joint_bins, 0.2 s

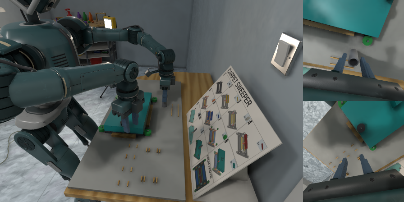R joints 110 48 -113 113 -80 78 87, 423 -201 127, 1 0 -100, 44 90 1, 38. L joints 87 23 -94 79 -91 84 -124, 527 93 67, 0 -1 -100, 0 100 -1, 41. Torso joints 397. Base. Camera 553 -662 543, -10 83 -55, 99 12 0

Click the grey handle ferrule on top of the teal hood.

128 128 128 128 128 128 128 88 125 128 127 127 126 125 128 95 128 128 128 128
